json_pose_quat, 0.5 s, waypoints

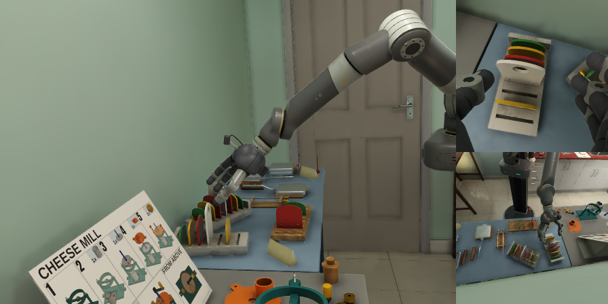R 668 479 1010, 60 40 -70, 58 -82 3, 97, tips 0 -60 175, 30 73 178, 0 61 178, -30 73 178. Base. Camera -89 1503 1395, 56 -80 -20, -83 -56 -8
{"arm": {"position": [0.668, 0.479, 1.010], "rotation": [0.107, -0.876, -0.284, -0.375], "gripper": 0.097, "thumb": [0.000, -0.060, 0.175], "index": [0.030, 0.073, 0.178], "middle": [0.000, 0.061, 0.178], "ring": [-0.030, 0.073, 0.178]}, "base": [0.000, 0.000, 0.000]}

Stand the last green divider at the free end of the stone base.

{"arm": {"position": [0.630, 0.379, 1.017], "rotation": [0.186, -0.790, -0.475, -0.339], "thumb": [0.000, -0.059, 0.175]}}
